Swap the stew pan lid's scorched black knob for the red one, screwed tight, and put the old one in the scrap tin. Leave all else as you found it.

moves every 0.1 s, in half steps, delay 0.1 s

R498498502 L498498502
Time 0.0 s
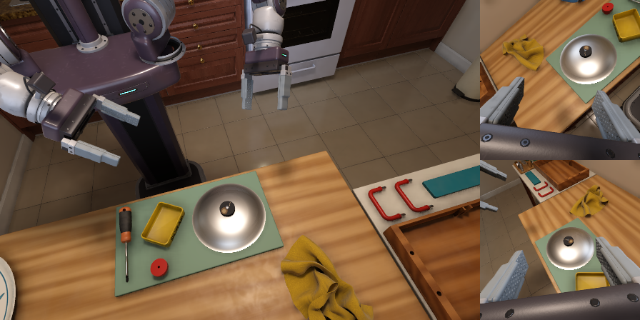C554 R438596335583555490486502401094e369502364 L507607365492570429422540549094e479506412

B500503501
B500512504
B500525508
B500537513
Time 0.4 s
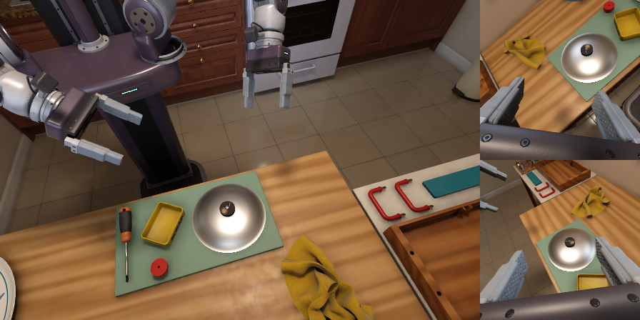C554 R440596336583555490487502401094e371502365 L509606366493571430422540548094e481506413

R511500505 B500546516
R507500504 B500554519
B500559520
B500561521
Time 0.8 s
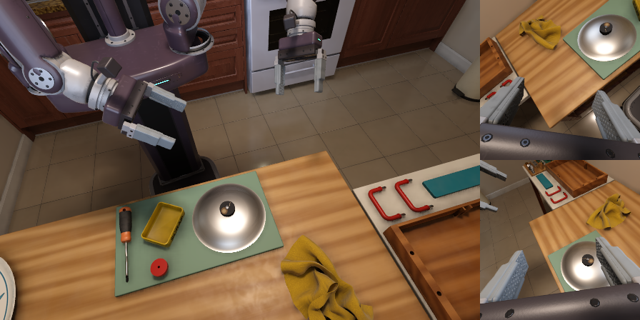C554 R466596346583555495492502400094e392502370 L533607380496570429419540544094e499506423

B500562521
B500560520
B500555519
B500547517
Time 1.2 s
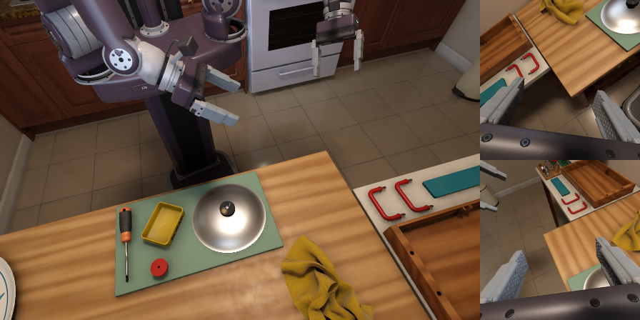C554 R495596360583555500498502400094e420502379 L561607398500570429417540539094e524506439

B500538513
B500528509
B500515505
hold
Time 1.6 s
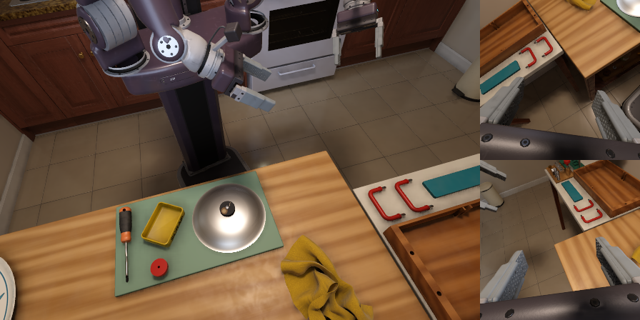C554 R512596369583555503502502400094e438502386 L575607409503570429415540536094e539505450

hold
hold
hold
hold
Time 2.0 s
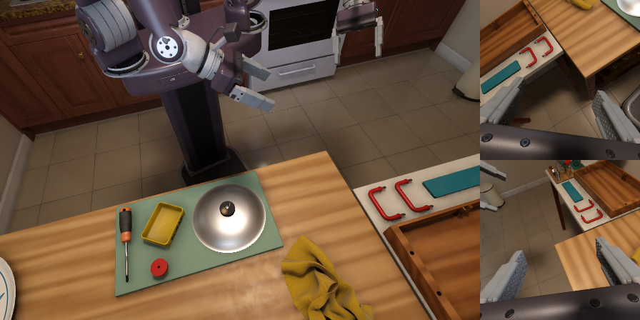C554 R510596368584555503502502400094e439502387 L574606409503571429416540536094e540506451

hold
hold
hold
R483510521505490505460
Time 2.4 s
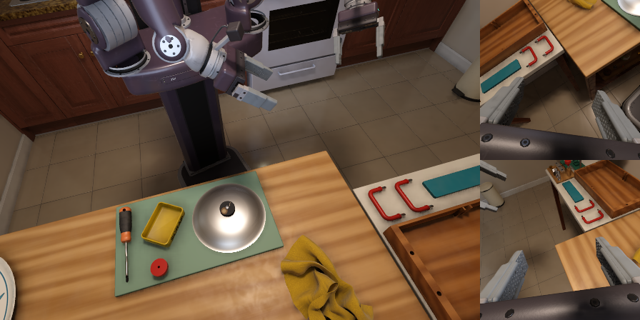C554 R511596369583555503502502400094e439502387 L575607409503570429415540536094e540506451

R467524546511476515460
R438542564517464526464
R410556570520458537500
R390562559518460545500
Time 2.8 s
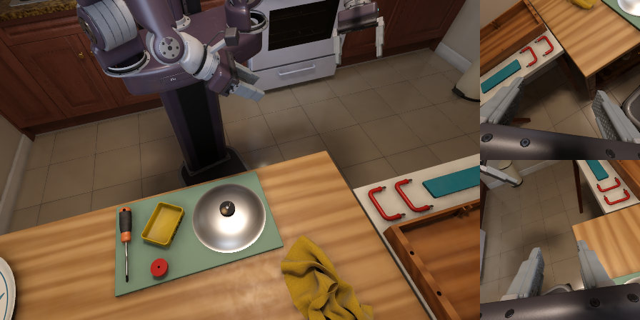C554 R502603379572565524520513403046e439502385 L575607409503570429415540536094e540506451

R378562542513464550500
R370558521508468553500
R367552500502474554500
R369548474491484555500
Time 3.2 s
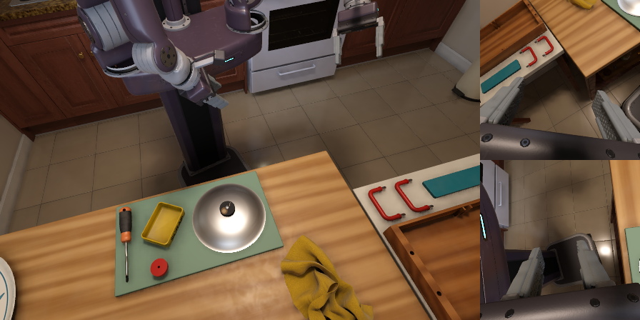C554 R476615387536582544535532412046e440502379 L575607409503570429415540536094e540506451

R373546452484490554500e492506480
R387544429475500548500e490510479
R402540408466512541500
R427536391458530531500
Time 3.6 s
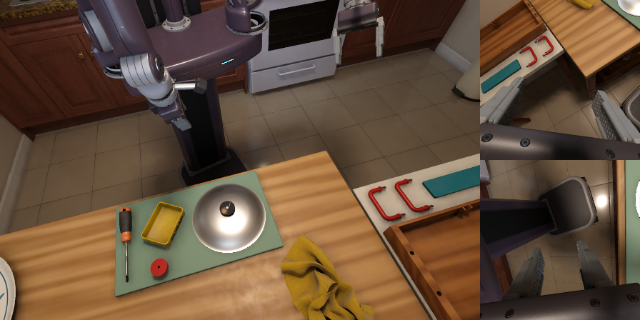C554 R451625375504594533526531409046e438504373 L575607409503570429415540536094e540506451

R452534378452546520500
R476528373452562503500
R492520373451570489500
R499508369447568480500
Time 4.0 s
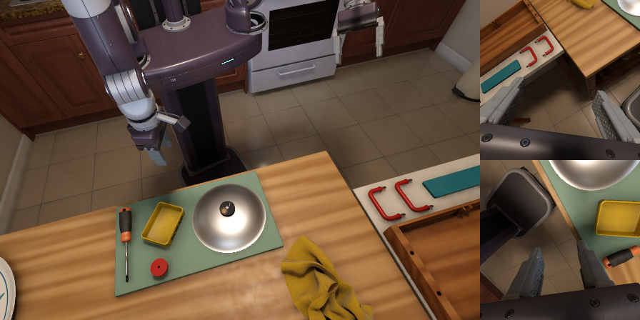C554 R442632349501600502487502401046e434507366 L575607409503570429415540536094e540506451

R499496362443560472500
R491482360437546469500
R485468361435536471500
R468464374434530473500
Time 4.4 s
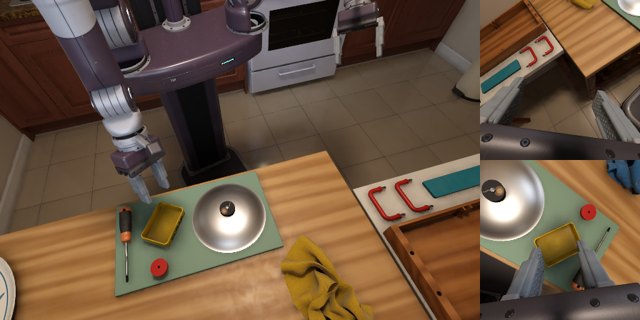C554 R442630320513590458447471420046e430510361 L575607409503570429415540536094e540506451

R448472396439526472500
R421500441448522468500e432572429
R398530489455520463500e396604417
R397544530463518463500
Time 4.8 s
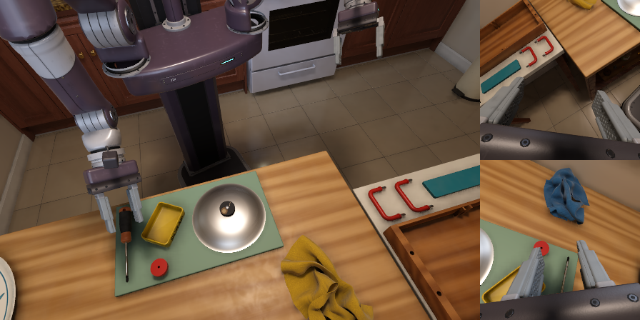C554 R429628302519562424426458447046e420520350 L575607409503570429415540536094e540506451

R403550556468514462500
R416552573472512463500
R427556584473510465500
R441560589475508466500
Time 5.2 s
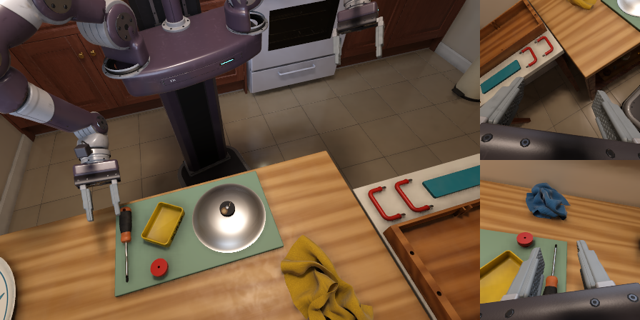C554 R410639314525538411412471463046e389549343 L575607409503570429416540536094e539506451

R454564592477506464500
R474568588478504462500
R492570578480502463500
R505558550488500473500
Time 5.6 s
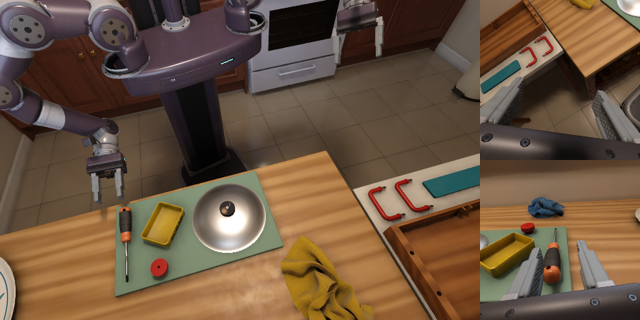C554 R402654333528514405405491471046e358582368 L575606409503570429416540536094e540506451

R511542523494498482500
R509522506
R504506501
hold
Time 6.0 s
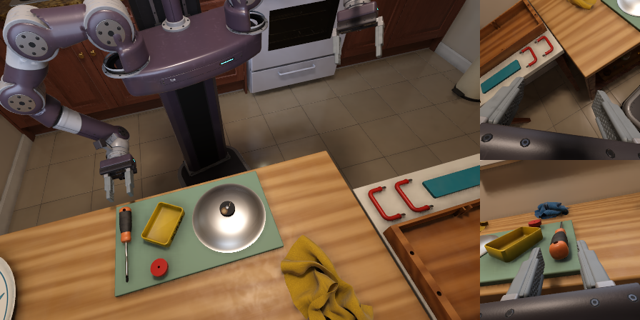C554 R404661338530505405405500470046e356598380 L575607409503570429416540536094e540506451

hold
hold
hold
R508508481500504500500
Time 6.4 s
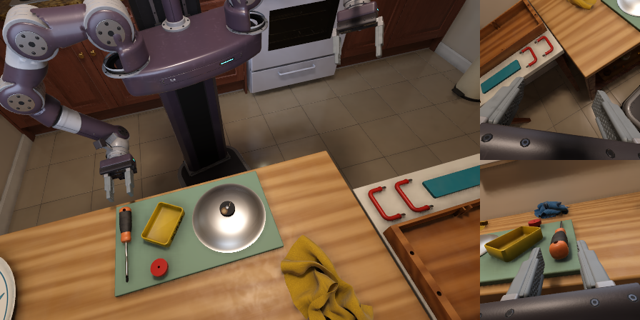C554 R404661338530506405405500470046e355598380 L575606409503570429416540536094e540506451

R516514465500506500500
R520516457500504500500
R520514457500504500500
R518508457
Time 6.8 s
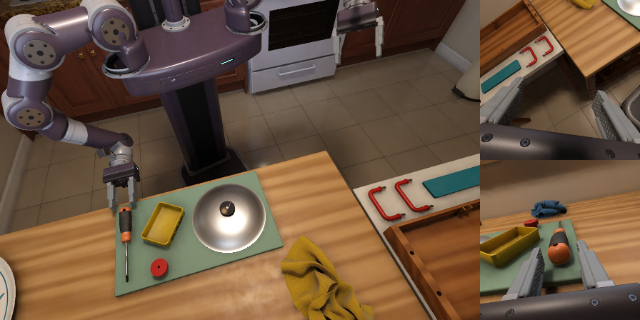C554 R406664330527506404404500473046e363601369 L575607409503570429416540536094e539506451

R515506460
R510504463
R509502469
R506500481
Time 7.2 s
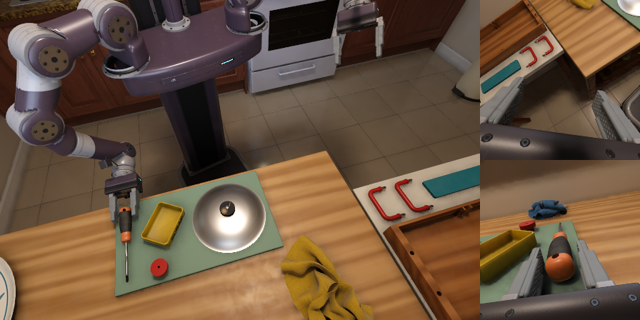C554 R409666322526506404404500474046e374601356 L575607409503570429416540536094e539506451

hold
hold
hold
R500498502500500500460
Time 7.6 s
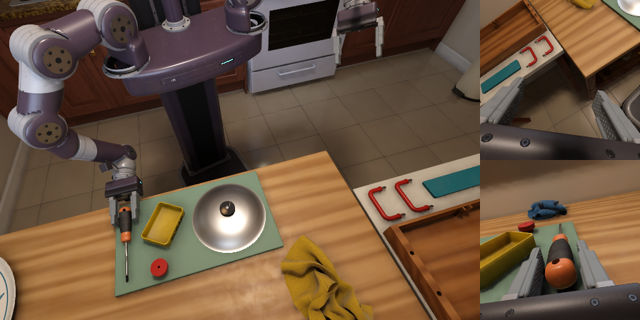C554 R410666320526506404403500474046e377601353 L575607409503570429415540536094e539506451

R500498500500500500460
R500498500500500500467
hold
hold
hold
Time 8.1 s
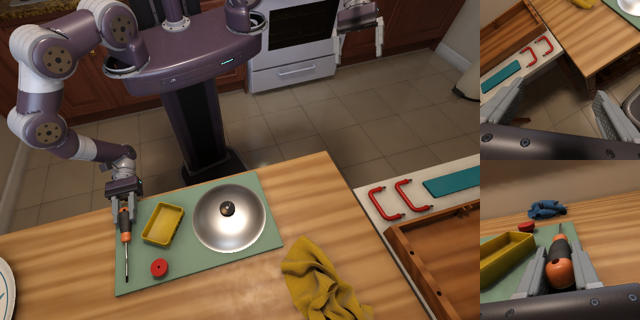C554 R410666320526506404403500474033e377600353 L575607409503570429415540536094e539506451

hold
R500486502502500500500 L486506482498502502466
R500470500508500502500 L466514461497504503500
R504446499513500505500 L445524436497504505500
R512424501518500510500 L429532418494506507500
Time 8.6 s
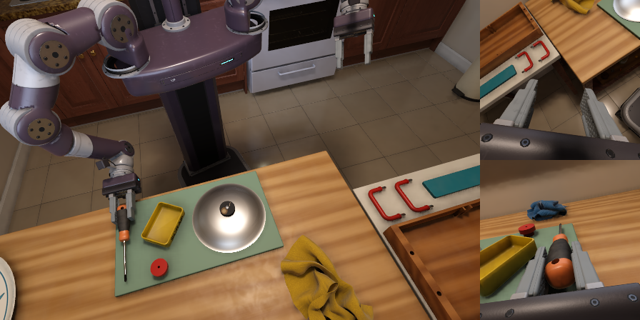C554 R410661320526511404403500474033e377596352 L570609403501570428415539537060e540507449

R526408502523498516500 L420534412492508508500
R540396505528496521500 L418534411491508510500
R554396508529494525500 L415536413493508511500
R565402511529492527500 L415536415493508511500e496534421
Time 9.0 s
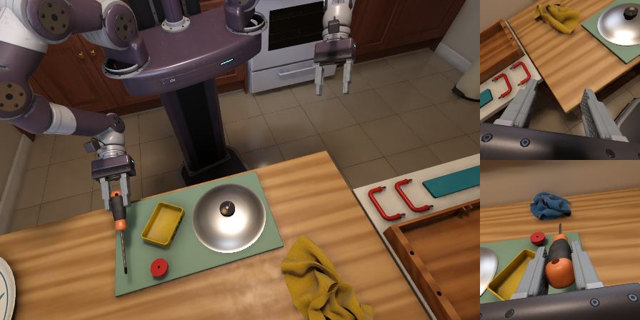C554 R416641321524534409404492472033e385568343 L552617384492566425415535540060e540512437

R573410513531490528500 L413536416493506511500
R578418516531486526500e653308576 L412536418493506511500
R580428518532484522500e618318630 L410536420493508511500e471544413
R579434520534482520500e573344654 L407536423495508511500
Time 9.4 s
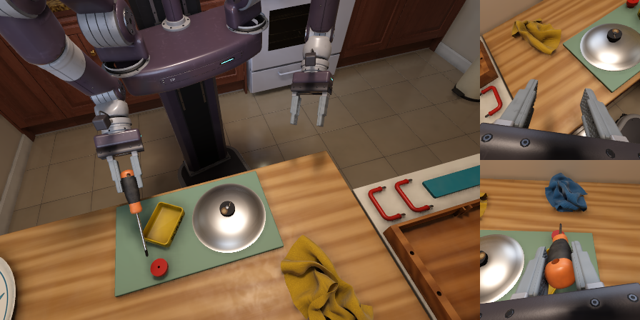C554 R432624324522559422410481460033e417528347 L533626365483562424414529543060e537520419

R580442518535480516500e534382647 L409536424495506511500e449550427
R580450516538476515500 L405538421495506513500
R581456513538474515500e497462557 L405538423495506513500e428560463
R584462509536474514500 L405540423497506514500e424564481
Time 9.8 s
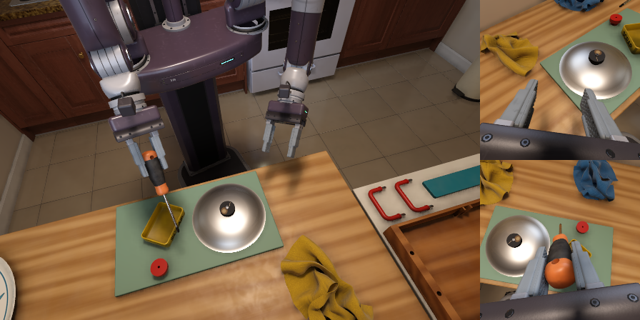C554 R449613328523580445420483442033e427502377 L513634348473558423414522547060e527531402

R578470508533476518500 L407540429498506516500
R576478507532478520500e530496493 L408542436498506516500e442570483
R581488504532480520500e526496483 L411544439500506518500e445574489
R580498502532482520500e553524459 L416544446501504521500
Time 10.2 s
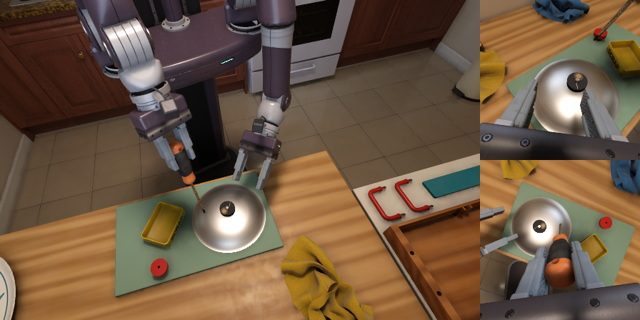C554 R465607329517594472433490426033e431497381 L493644332463554424415512550060e512545397

R569510493530484519500 L437540463502502519500
R559518485528488519500 L459530480501500515500
R542520485523494516500 L481518494e493526496
R525514489514498511500 L494502499500500502500e499510506
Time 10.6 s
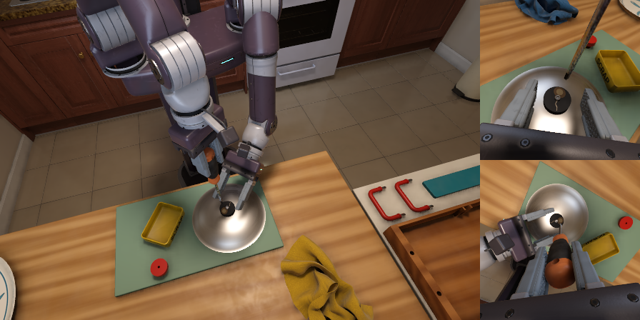C554 R479610326504600495442499419033e444504371 L481652325456551426414501552060e505558392

R510508494507498506500
hold
L500498502
R500498502
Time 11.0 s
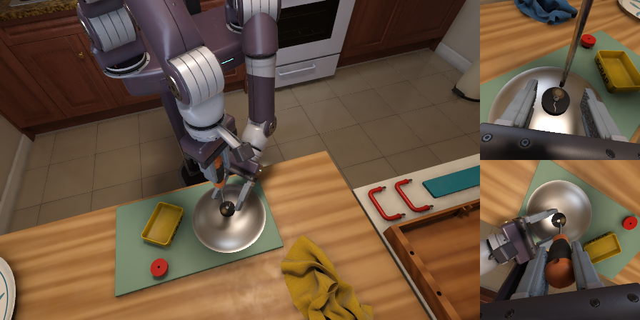C554 R481612325500600500443501418033e448510366 L480652325456550426414501552060e504559393

hold
hold
L500496502
R501496504
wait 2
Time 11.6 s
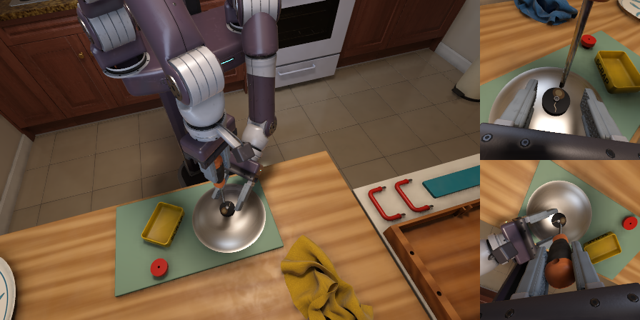C554 R481612325500600500443501418033e448509366 L480652325456550426414501552060e505559393

hold
R500500502500488500500 L497508493
R501504504500472500500 L493518486
R503508505500454500500 L494520488
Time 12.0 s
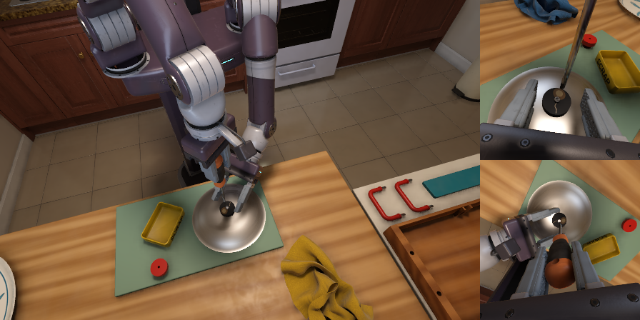C554 R481612325500600500448501414033e448509366 L480653324455550426414501552060e504560392

R503512507498440500500 L497516495
R503512507498436500500 L500508500
R501510506500440500500 L500502502500500500460
R499508504500454500500 L500498502500500500460
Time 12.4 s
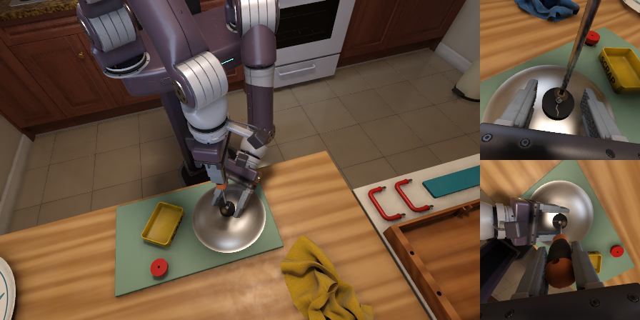C554 R482615326500600500489500401033e449510366 L479657322455550426415501552058e504564391

R500506502500472500500 L500498502500500500460
R500502502500486500500 L500498502500500500490
L500498502500500500490
L500498502500500500490
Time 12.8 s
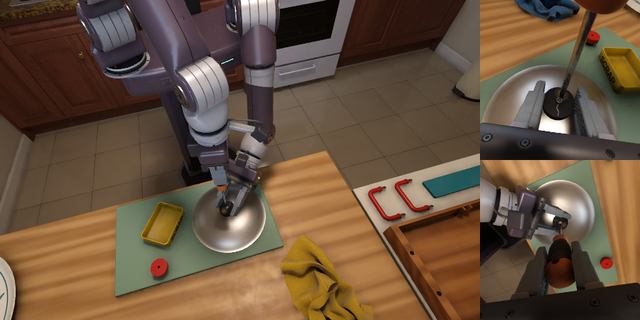C554 R482617326500600500509500400033e450511365 L479657322455550426415500552041e504564391

hold
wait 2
R502508502
R502516502500492500500
R499512504498452500500
